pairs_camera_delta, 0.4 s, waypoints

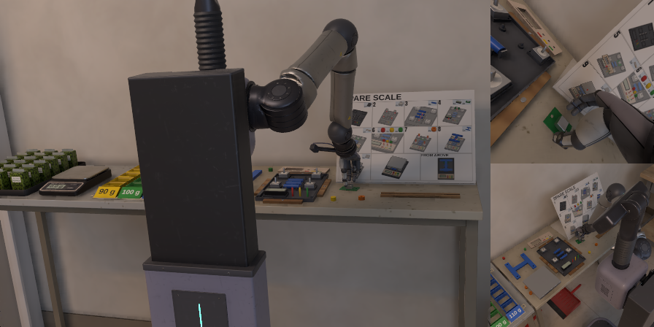R 321 52 1771, 8 96 25, 47 -26 84, 42, tips 13 12 105, 20 67 106, 5 67 106, -8 34 56. Base. Camera 550, -8 -96 -25

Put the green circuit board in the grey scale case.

position x=+0 y=+7 z=+1 rotation rx=+0.0 ry=+0.1 rz=-0.1 grip=-5 thumb thumb_x=+0 thumb_y=+4 thumb_z=+0 index index_x=+0 index_y=-5 index_z=+0 middle middle_x=+0 middle_y=-5 middle_z=+0 ring ring_x=+0 ring_y=+0 ring_z=+0 | base forward=+0 left=+0 turn_left=+0.0
